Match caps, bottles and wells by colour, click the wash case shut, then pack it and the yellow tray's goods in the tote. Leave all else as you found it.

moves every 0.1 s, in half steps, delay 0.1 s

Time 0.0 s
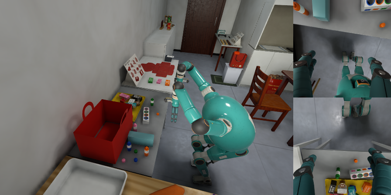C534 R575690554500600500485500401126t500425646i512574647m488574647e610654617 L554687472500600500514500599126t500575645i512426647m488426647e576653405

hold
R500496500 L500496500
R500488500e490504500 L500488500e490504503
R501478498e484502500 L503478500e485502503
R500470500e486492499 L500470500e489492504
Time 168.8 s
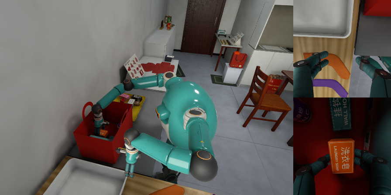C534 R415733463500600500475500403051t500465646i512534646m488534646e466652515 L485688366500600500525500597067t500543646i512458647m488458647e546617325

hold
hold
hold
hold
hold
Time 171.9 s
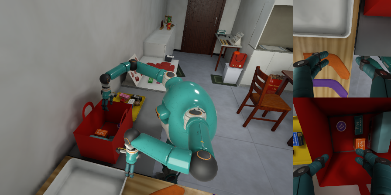C534 R431684490501600499472499404066t500458646i512541647m488541647e474624552 L485689366500600500525500597067t500543646i512458647m488458647e546617325

R522474597498508493500
R517492603498510493500
R514510604498512493500
R511520601498512493500
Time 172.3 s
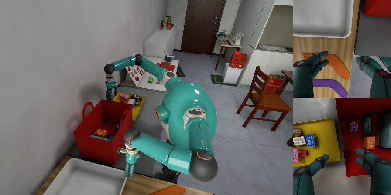C534 R436678511504600497466498406066t500458646i512541647m488541647e485621567 L485689366500600500525500597067t500543646i512458647m488458647e546617325

R508530599498510493500
R508536599498508493500
R508540599498508493500e538504533
R508542596499508494500e534504527
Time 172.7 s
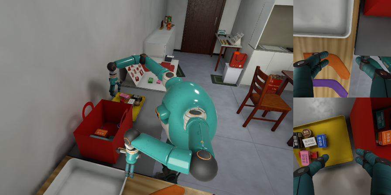C534 R438684533509599494458498409066t500458646i512541647m488541647e496623578 L485689366500600500525500597067t500543646i512458647m488458647e546617325

R508546593501506496500e534506525
R509548594500506497500
R509552592500506497500
R509556592500504497500
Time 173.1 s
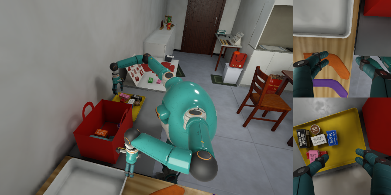C534 R440693555512599493453499411066t500458646i512541647m488541647e503624584 L485688366500600500524500597067t500543646i512458647m488458647e546617324

R507554587
R507556587500502500500
R510560587501502498500
R508560586501502498500
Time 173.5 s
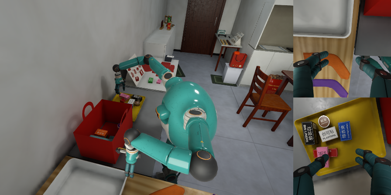C534 R442706575513599492451499413066t500458646i512541647m488541647e506627587 L485689366500600500525500597067t500543646i512458647m488458647e546617325

R507560585500502500500
R506562582500502500500
R506560563501502498500
R503552538e482528491
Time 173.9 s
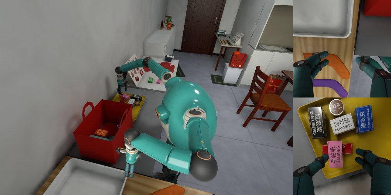C534 R444720594515599491450500413066t500458646i512541647m488541647e505634587 L485688366500600500525500597067t500543646i512458647m488458647e546617325

R501532518e488514493
R501512506
R501502498500500500500
hold
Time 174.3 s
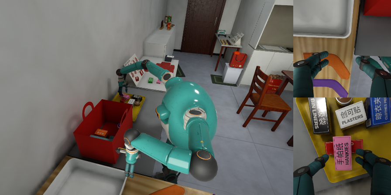C534 R445727599515599492450500414066t500458646i512541647m488541647e502638585 L485689366500600500525500597067t500543646i512458647m488458647e546617325

hold
hold
R500520500
R500540500
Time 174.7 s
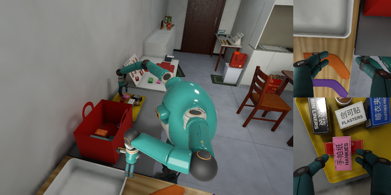C534 R445727599515599492450500414066t500458646i512541647m488541647e502638585 L485689366500600500525500597067t500543646i512458647m488458647e546617325

R500542500
R499532502
R500518500
hold
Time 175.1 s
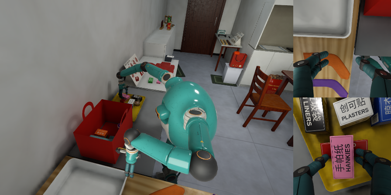C534 R445735599515598491450500414066t500458646i512541647m488541647e500643584 L485689366500600500525500597067t500543646i512458647m488458647e546617325

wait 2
Rt500505500i500495500m500495500
hold
Rt500505500i500495500m500495500
Rt500505500i500495500m500495500
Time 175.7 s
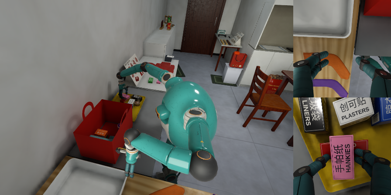C534 R445736599515599492450500414060t500461646i512538647m488538647e500644584 L485689366500600500525500597067t500543646i512458647m488458647e546617325

Rt500505500i500495500m500495500
Rt500505500i500495500m500495500
Rt500505500i500495500m500495500
Rt500501500i500499500m500499500
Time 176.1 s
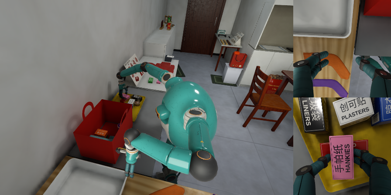C534 R445736599515599492450500414049t500466646i512533647m488533647e500644584 L485689366500600500525500597067t500543646i512458647m488458647e546617325

Rt500505499i500497499m500497499
Rt500509498i500494499m500494499
Rt500511497i500492498m500492498
hold
R500494500t500510498i500491499m500491499
R500480500m500492499
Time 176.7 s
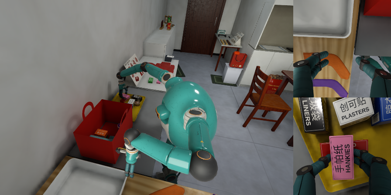C534 R445736599515599492450500414047t500468645i512532646m488532646e500644584 L485689366500600500525500597067t500543646i512458647m488458647e546617325

R500464487500498500500
R502448466
R501440444501498498500
R501436429501496498500
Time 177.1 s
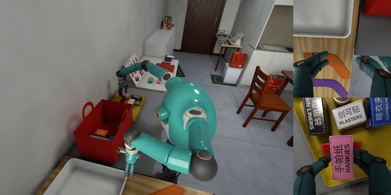C534 R445730597515599492450500413047t500468645i512532647m488532647e502638586 L485689366500600500525500597067t500543646i512458647m488458647e546617325

R501436419500496500500
R501436416e512462502
R501440416498496499500e502470497
R499440415e501476496
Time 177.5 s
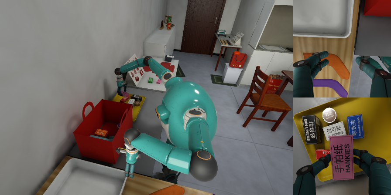C534 R445716581515599493452501412047t500468645i512532647m488532647e506629587 L485689366500600500525500597067t500543646i512458647m488458647e546617325

R499442415498496499500
R497442411500494500500
R497446411500494500500
R496446409498494499500
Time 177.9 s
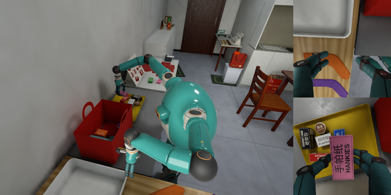C534 R445701559515599493456501410047t500468645i512532647m488532647e505625585 L485688366500600500525500597067t500543646i512458647m488458647e546617324

R494450411498494499500
R491452408498494499500
R490454407500492500500e455490464
R488456406500492500500e456486459
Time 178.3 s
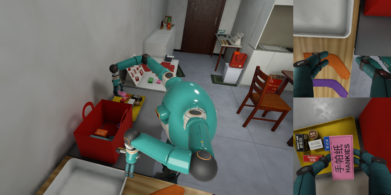C534 R443690539516599494460501408047t500468645i512532647m488532647e498624581 L485689366500600500525500597067t500543646i512458647m488458647e546617324

R488458406498492499500
R487460405497490500500
R489476402498490499500
R489482399500492500500
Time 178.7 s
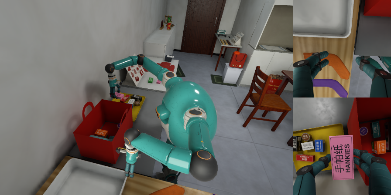C534 R441681518517598494466500406047t500468645i512532647m488532647e488622570 L485689366500600500525500597067t500543646i512458647m488458647e546617325

R492500398500492500500e453500434
R493518400499492502500e457504435
R499536405499494502500
R503554413
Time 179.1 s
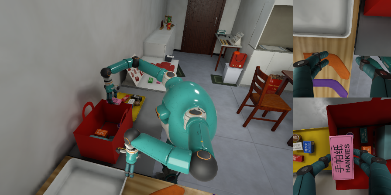C534 R438680495517599495473500404047t500468645i512532647m488532647e477622556 L485688366500600500525500597067t500543646i512458647m488458647e546617325

R503566423500498500500
R507578431
R510584439
R511586445e484540456
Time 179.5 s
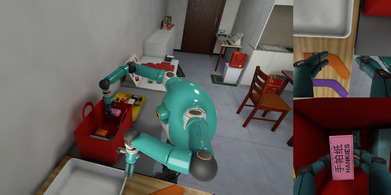C534 R440694478517598496474501403047t500468645i512532647m488532647e470630543 L485688366500600500525500597067t500543646i512458647m488458647e546617325

R511588448e487540456
R510590449e488546454
R510594449e489554453
R510590449e493554451
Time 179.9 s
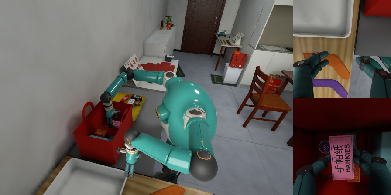C534 R442714466517598496475501403047t500468645i512532647m488532647e466640533 L485689366500600500525500597067t500543646i512458647m488458647e546617325

R508582458e499548456
R507568469
R504552483
R501538493
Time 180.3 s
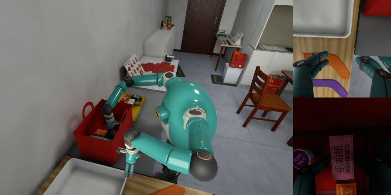C534 R444732456517598496474500403047t500468645i512532647m488532647e465651523 L485688366500600500525500597067t500543646i512458647m488458647e546617325

R498524499
R500510500
hold
hold
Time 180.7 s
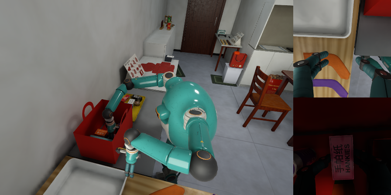C534 R444738455517598496475500403047t500468645i512532647m488532647e466654521 L485688366500600500525500597067t500543646i512458647m488458647e546617325

Rt500508499i500494499m500494499
Rt500503500i500498500m500498500
Rt500499500i500501500m500501500
R500500500t500498500i500502500m500502500
Rt500497500i500503500m500503500
Rt500496500i500504500m500504500
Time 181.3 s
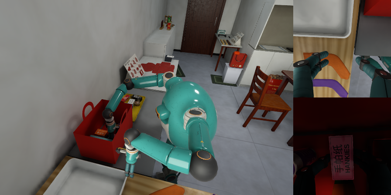C534 R444738455517598496475500403050t500466646i512533647m488533647e466654521 L485689366500600500525500597067t500543646i512458647m488458647e546617325

R500498500t500495500i500506500m500505500
hold
Ri500503500
hold
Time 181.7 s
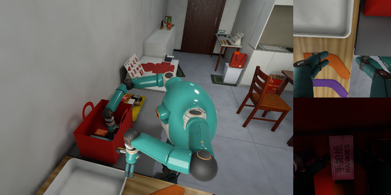C534 R444738455517599496475500403060t500461646i512538647m488538647e466654521 L485689366500600500525500597067t500543646i512458647m488458647e546617325

hold
hold
R500486500i500499500
R499470504
R496446515
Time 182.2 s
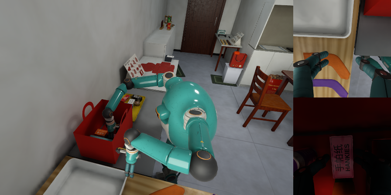C534 R444736455517599496474500403061t500460646i512539647m488538647e466653521 L485689366500600500525500597067t500543646i512458647m488458647e546617325

R492428527
R487412536e499444540
R485406544e503440544
R485406547e506444543
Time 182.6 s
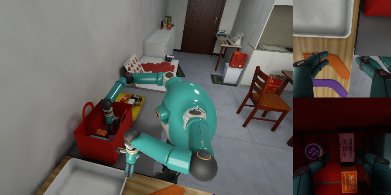C534 R442719462516599495474500403061t500460646i512539647m488538647e465644528 L485689366500600500525500597067t500543646i512458647m488458647e546617324

R485404547e510446542
R487408551
R489406555500500500500
R498418563502502501500
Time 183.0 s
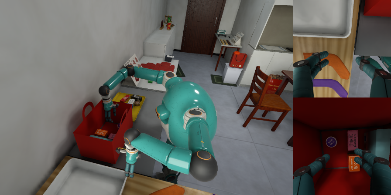C534 R438698473516599495474500403061t500460646i512538647m488539647e468632538 L485688366500600500525500597067t500543646i512458647m488458647e546617324

R505424573502504501500
R515434581503506502500e538458568
R524446588503508505500
R533460593503510505500
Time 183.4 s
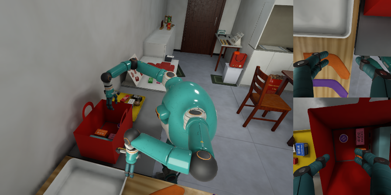C534 R440682490514599496471500404061t500460646i512538647m488539647e474624552 L485689366500600500525500597067t500543646i512458647m488458647e546617324

R541476596503510505500
R546492596505512507500
R550502594505512507500
R550510594502512507500
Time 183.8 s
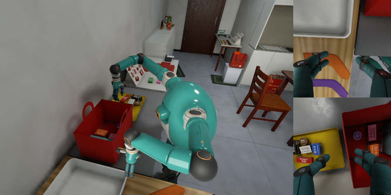C534 R450677511508600498463501407061t500460646i512538647m488539647e488619570 L485689366500600500525500597067t500543646i512458647m488458647e546617324

R546516596502510507500
R543524596502510504500
R542532592502508504500
R539538592502506504500
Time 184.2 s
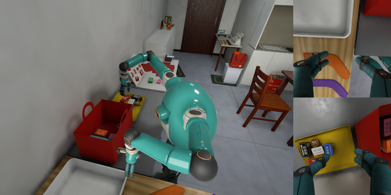C534 R460682532503600498455500411061t500460646i512538647m488539647e508618585 L485689366500600500525500597067t500543646i512458647m488458647e546617324

R534542591502506501500
R531546589502504501500
R528552589502504501500
R525556587
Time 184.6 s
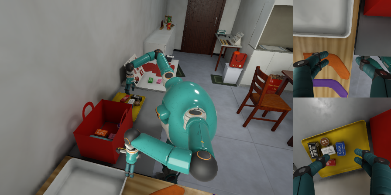C534 R468691552501600499452500412061t500460646i512538647m488539647e527616592 L485689366500600500525500597067t500543646i512458647m488458647e546617324

R524560586
R522562584500500503500e535500505
R519564585
R518564581
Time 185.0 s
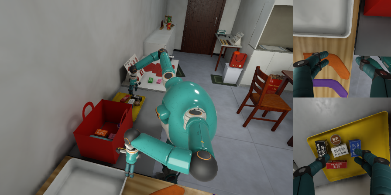C534 R473705572500600499451499413061t500460646i512538647m488539647e537615593 L485688366500600500525500597067t500543646i512458647m488458647e546617324

R519566582
R519566582
R518568576
R514564560
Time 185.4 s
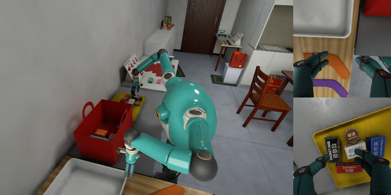C534 R477720590500600500451500413061t500460646i512538647m488539647e538615594 L485689366500600500525500597067t500543646i512458647m488458647e546617325

R507554539
R505534519
R501514506
hold
